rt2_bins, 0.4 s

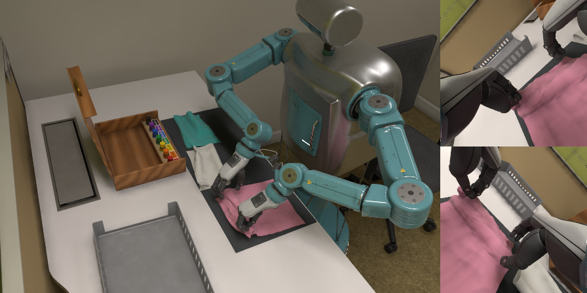R 488 110 47, 1 3 -100, 99 14 1, 50, tips 14 14 124, 21 79 126, 4 79 126. L 499 258 56, 0 -4 -100, -100 7 0, 0, tips 12 -46 121, 21 -48 124, 4 -54 125. Base. Camera 913 838 955, -35 -67 -65, -91 42 5

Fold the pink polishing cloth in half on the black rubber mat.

0 128 128 120 128 128 128 126 128 128 128 128 127 128 128 128 128 128 128 128 128 128 128 255 128 128 128 128 128 128 128 128 128 128 128 128
